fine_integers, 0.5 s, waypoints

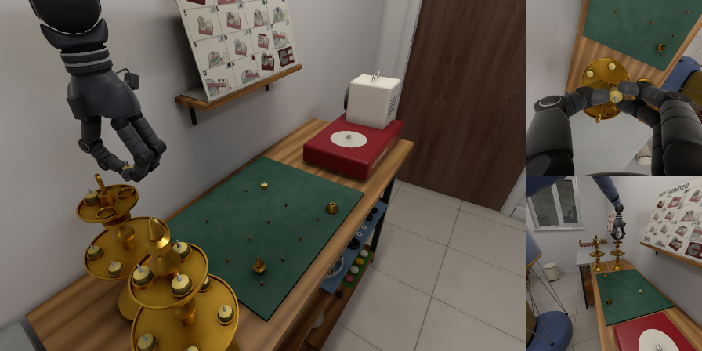R 863 -28 1098, -1 1 -100, -97 -24 0, 9, tips 0 -18 158, 15 14 160, -15 13 160. Base. Camera 421 186 1373, 47 -67 -57, -84 -55 -5
86276,-2832,109833,-24708,19344,195,934,0,-1804,15838,1517,1434,16032,-1517,1327,16015,0,0,0

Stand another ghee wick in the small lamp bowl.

87346,-1322,108707,-24981,18901,88,0,0,-1541,15735,1517,1167,15922,-1517,1143,15924,1,1,1
